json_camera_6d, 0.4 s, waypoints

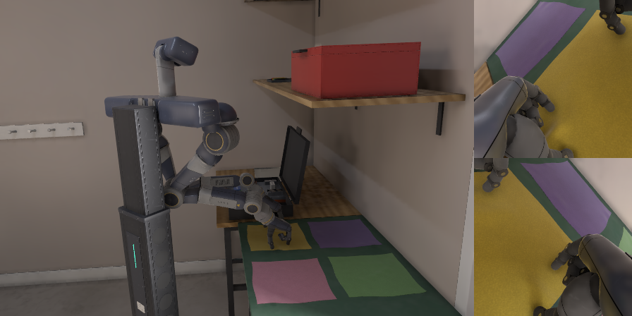R 174 346 1477, 7 96 26, 93 -15 33, 36, tips 15 11 124, 15 82 125, 6 44 74, -10 40 66, -21 39 59. L 163 302 1652, 7 97 24, -97 1 23, 37, tips 15 -11 125, 15 -82 126, 6 -44 74, -10 -40 66, -22 -39 60. Base. Camera 721, -4 -97 -25
{"right": {"position": [0.174, 0.346, 1.477], "rotation": [-0.358, -0.217, 0.908, 0.931, -0.153, 0.330], "gripper": 0.036, "thumb": [0.015, 0.011, 0.124], "index": [0.015, 0.082, 0.125], "middle": [0.006, 0.044, 0.074], "ring": [-0.010, 0.040, 0.066], "little": [-0.021, 0.039, 0.059]}, "left": {"position": [0.163, 0.302, 1.652], "rotation": [-0.225, 0.249, -0.942, -0.972, 0.011, 0.235], "gripper": 0.037, "thumb": [0.015, -0.011, 0.125], "index": [0.015, -0.082, 0.126], "middle": [0.006, -0.044, 0.074], "ring": [-0.010, -0.040, 0.066], "little": [-0.022, -0.039, 0.060]}, "base": [0.000, 0.000, 0.000]}

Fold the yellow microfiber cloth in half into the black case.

{"right": {"position": [0.175, 0.349, 1.478], "rotation": [-0.357, -0.217, 0.909, 0.933, -0.136, 0.334], "gripper": 0.036, "thumb": [0.016, 0.011, 0.124], "index": [0.015, 0.082, 0.125], "middle": [0.006, 0.043, 0.075], "ring": [-0.010, 0.040, 0.066], "little": [-0.021, 0.039, 0.060]}, "left": {"position": [0.162, 0.306, 1.653], "rotation": [-0.225, 0.248, -0.942, -0.974, -0.015, 0.228], "gripper": 0.037, "thumb": [0.015, -0.012, 0.125], "index": [0.015, -0.082, 0.126], "middle": [0.006, -0.044, 0.075], "ring": [-0.010, -0.040, 0.066], "little": [-0.022, -0.039, 0.060]}, "base": [0.000, 0.000, 0.000]}
